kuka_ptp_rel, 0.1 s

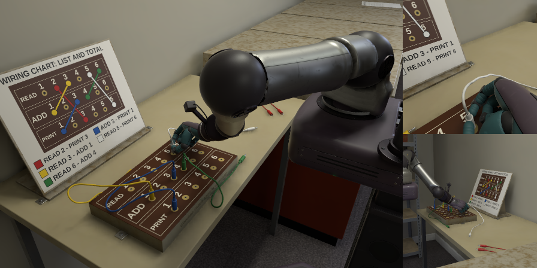R joints -66 85 -45 124 10 -43 125, 506 83 58, 52 42 -74, 63 -78 0, 1, tips 18 35 106, 19 57 108, 6 44 69, -10 40 61, -21 39 55. Torso joints 796. Base. Camera 4 734 612, 44 -73 -52, -85 -52 0

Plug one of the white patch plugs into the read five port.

GRIP(0.0)
SET_middle({middle_x 0.0, middle_y 0.0, middle_z -0.9})
SET_ring({ring_x 0.1, ring_y 0.8, ring_z -0.9})
SET_little({little_x -0.6, little_y 0.2, little_z -1.5})
